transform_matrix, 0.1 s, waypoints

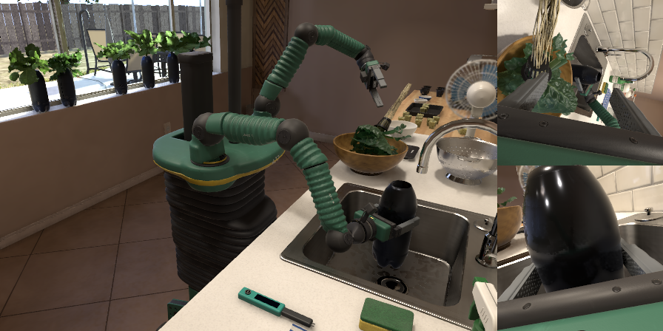R 659 -35 13, 41 91 -2, 91 -41 0, 102. L 466 394 280, 54 -66 -52, 13 -54 83, 96. Base. Camera 785 -1121 588, -48 79 -39, 85 53 1
right matrix: 0.007 0.911 0.413 0.659 0.013 -0.413 0.911 -0.035 1.000 -0.001 -0.015 0.013; gripper: 0.102
left matrix: 0.829 0.133 0.543 0.466 0.519 -0.542 -0.661 0.394 0.206 0.830 -0.519 0.280; gripper: 0.096
base: 0.000 0.000 0.000

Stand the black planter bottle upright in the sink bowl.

right matrix: 0.007 0.911 0.413 0.659 0.013 -0.413 0.910 -0.035 1.000 -0.001 -0.015 0.005; gripper: 0.093
left matrix: 0.830 0.122 0.545 0.467 0.514 -0.547 -0.661 0.395 0.217 0.829 -0.516 0.280
